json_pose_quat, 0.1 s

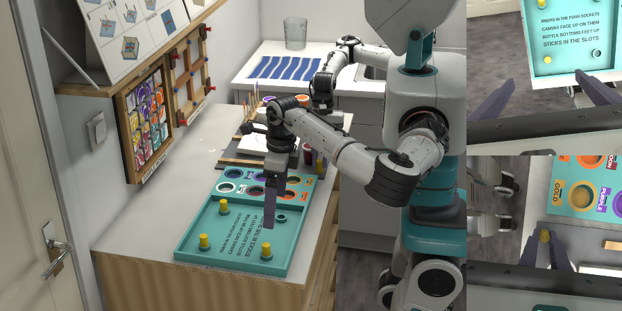R 332 -98 46, 1 20 -98, 100 -4 0, 21. L 381 360 176, 10 0 -100, 0 -100 0, 128. Base. Camera 136 1480 953, 26 -84 -48, -96 -26 -6
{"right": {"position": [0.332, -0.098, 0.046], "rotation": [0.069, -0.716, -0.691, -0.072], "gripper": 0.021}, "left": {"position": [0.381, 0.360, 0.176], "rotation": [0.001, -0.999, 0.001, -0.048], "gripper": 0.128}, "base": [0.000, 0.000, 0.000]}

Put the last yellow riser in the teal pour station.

{"right": {"position": [0.336, -0.085, 0.068], "gripper": 0.000}}
